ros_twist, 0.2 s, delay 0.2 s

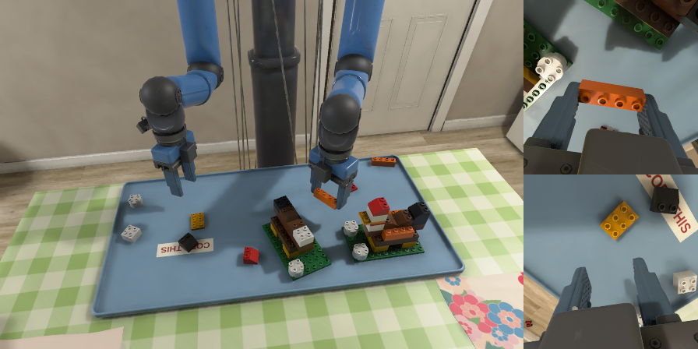R 391 -282 106, 9 1 -100, 87 -48 8, 46. L 449 54 82, 0 0 -100, -78 -62 0, 62. Base. Camera 975 -134 674, -72 5 -69, 10 99 -4

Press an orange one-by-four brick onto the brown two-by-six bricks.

right_twist: {linear: {x: -0.065, y: -0.210, z: -0.061}, angular: {x: -0.05, y: 0.14, z: 0.69}}
right_gripper: {position: 0.046}
left_twist: {linear: {x: 0.078, y: -0.088, z: 0.007}, angular: {x: -0.02, y: 0.02, z: -0.52}}
left_gripper: {position: 0.053}
cmd_vel: {linear: {x: 0.000, y: 0.000}, angular: {z: 0.00}}
